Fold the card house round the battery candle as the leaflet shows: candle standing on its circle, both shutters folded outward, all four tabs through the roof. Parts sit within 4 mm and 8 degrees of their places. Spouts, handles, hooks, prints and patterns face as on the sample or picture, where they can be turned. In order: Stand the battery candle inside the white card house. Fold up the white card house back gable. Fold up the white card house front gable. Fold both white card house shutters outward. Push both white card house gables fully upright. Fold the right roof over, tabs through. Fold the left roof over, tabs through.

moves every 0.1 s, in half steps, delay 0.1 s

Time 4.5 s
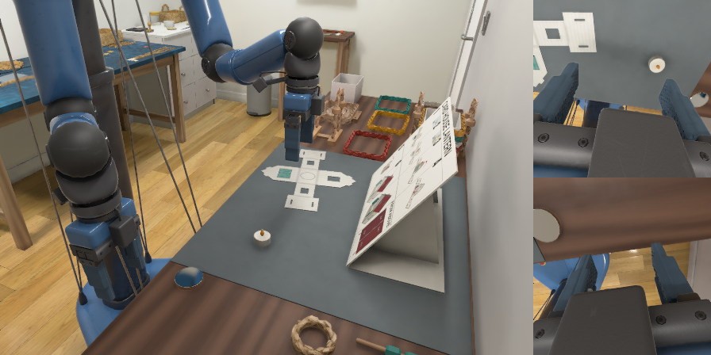C530 R444617369511599497464501407058e400575438 L519594446503600496464497407094e470562505

R571512578496494480500 L524530593503492499500
R571512578494492480500 L524528593504492502500
R571514578494492480500 L524528593505492504500
R571512578496494480500 L524528593505492504500
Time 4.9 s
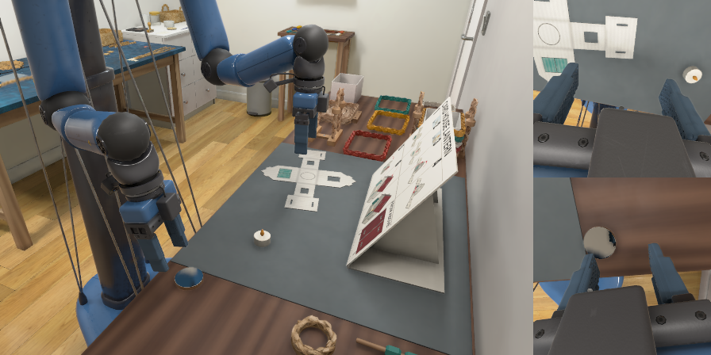C530 R460620387524597493469501405058e393575448 L524601467502600497470498405094e467568517

R571512578496494480500 L523528595504492502500
R571512578495492482500 L523528595504492502500
R571512578495492482500 L524528593502492501500
R571512580494492480500 L525526587502492501500
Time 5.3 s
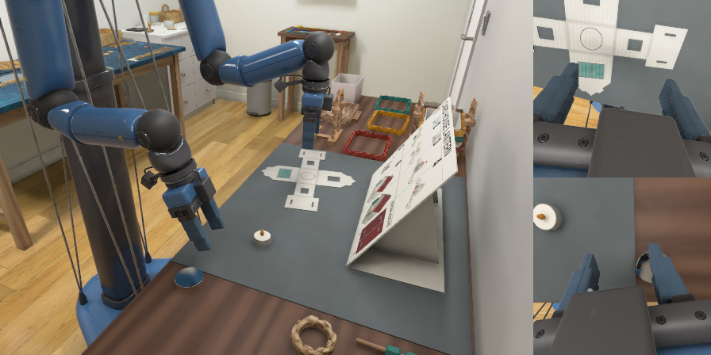C530 R476623404537592491474501403058e386574450 L530607488500600499476499403094e464571527

R571512578494492480500 L519522571502494501500
R569512575496494480500 L514516551501496498500
R558510561496494485500 L506508525
R541506544499496488500
